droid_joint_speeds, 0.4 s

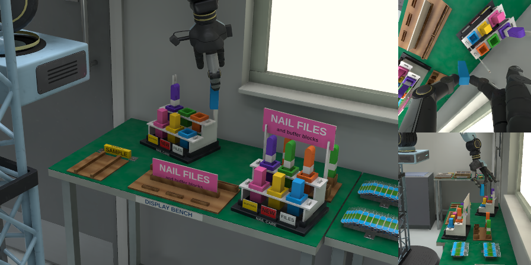R joints 37 42 29 120 -69 20 12, 659 -139 1042, 23 -5 -97, 78 60 15, 19, tips 0 -23 176, 30 103 173, 0 19 178, -30 99 175. Torso joints 717. Camera -756 -957 1605, 78 48 -41, 53 -85 2

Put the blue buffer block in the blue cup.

[-0.02, 0.11, 0.13, 0.02, -0.20, -0.02, -0.42, 0.97, 0.000, 0.000, 0.000, 0.000, 0.000, 0.000, 0.000, 0.000, 0.000, 0.000, 0.000, 0.000, 0.001]
